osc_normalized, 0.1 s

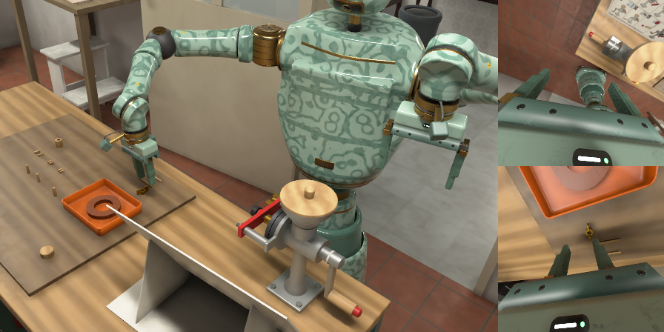R 461 -410 73, -1 13 -99, -31 -94 -12, 42. L 528 266 379, 0 0 -100, 0 -100 0, 110. Base. Camera 1316 300 879, -74 -35 -57, -45 89 4

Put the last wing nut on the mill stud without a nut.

[0.000, -0.023, -0.034, -0.067, -0.007, 0.022, 0.23, 0.000, 0.000, 0.000, 0.000, 0.000, 0.000, -1.00, 0.000, 0.000, 0.000]
